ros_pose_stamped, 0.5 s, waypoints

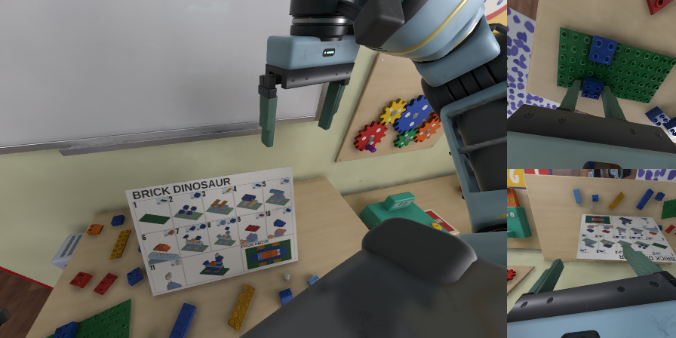R 368 -226 432, 0 0 -100, 0 100 0, 110. L 366 326 26, 0 -1 -100, -6 -100 1, 40. Base. Camera 179 -40 563, 67 -36 -65, -47 -88 0
right_pose: {position: {x: 0.3683, y: -0.2264, z: 0.4324}, orientation: {x: 0.000, y: 1.000, z: 0.001, w: 0.001}}
right_gripper: {position: 0.1100}
left_pose: {position: {x: 0.3657, y: 0.3261, z: 0.0261}, orientation: {x: 1.000, y: -0.028, z: 0.002, w: 0.005}}
left_gripper: {position: 0.0399}
base: {forward: 0.0000, left: 0.0000, turn_left: 0.000}

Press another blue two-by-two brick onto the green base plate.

right_pose: {position: {x: 0.3683, y: -0.2263, z: 0.4322}, orientation: {x: 0.000, y: 1.000, z: 0.001, w: 0.001}}
left_pose: {position: {x: 0.3711, y: 0.3242, z: 0.0477}, orientation: {x: 1.000, y: -0.028, z: 0.007, w: 0.004}}
left_gripper: {position: 0.0435}
base: {forward: 0.0001, left: 0.0000, turn_left: 0.000}
